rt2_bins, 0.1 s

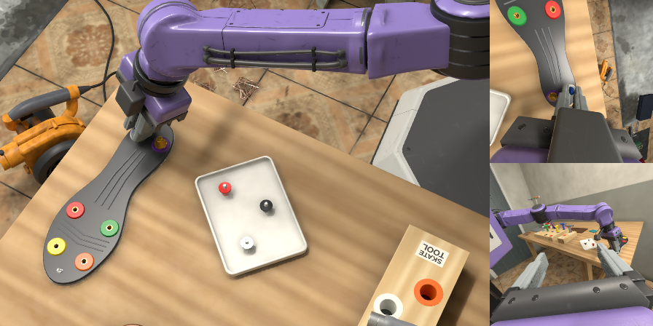R 458 -229 976, 15 99 -7, 99 -15 0, 94. L 716 8 791, 31 -12 -94, 24 -95 20, 11. Camera 758 623 1738, -14 -47 -87, -94 35 -3

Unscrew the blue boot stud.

0 128 128 128 128 128 128 0 128 128 125 126 129 134 255
